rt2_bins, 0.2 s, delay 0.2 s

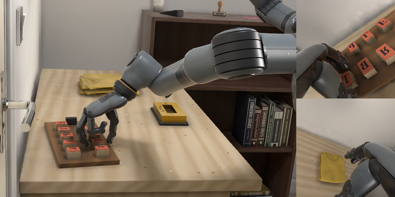R 542 -314 399, 0 0 -100, 100 0 0, 96, tips 17 -13 122, 29 106 123, 6 107 125, -18 107 121. L 611 260 39, 0 0 -100, -85 -53 0, 46, tips 17 -15 123, 26 -77 124, 6 -78 125, -13 -40 67. Camera 210 1409 500, 22 -94 -27, -97 -25 7

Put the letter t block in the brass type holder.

0 128 128 128 128 128 128 0 128 128 128 128 128 128 128 128 128 128 128 128 128 128 128 128 128 128 169 128 121 128 128 135 128 128 135 128 128 128 128
